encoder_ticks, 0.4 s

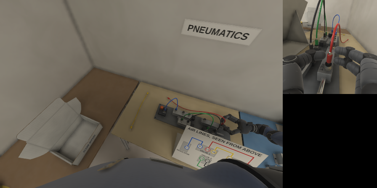R joints 13 75 -68 67 17 84 138, 478 -635 93, 24 96 -13, 97 -23 5, 19, tips 0 -22 158, 15 20 160, -15 21 160. Torso joints 916. Base. Camera 128 -11 923, 60 2 -80, 2 -100 -1
2191,2898,1269,2812,2239,3007,3614,19,0,-22,158,15,20,160,-15,21,160,916,0,0,2048

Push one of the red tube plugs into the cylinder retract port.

2210,2906,1244,2823,2236,2993,3610,17,0,-21,158,15,18,160,-15,19,160,916,0,0,2048
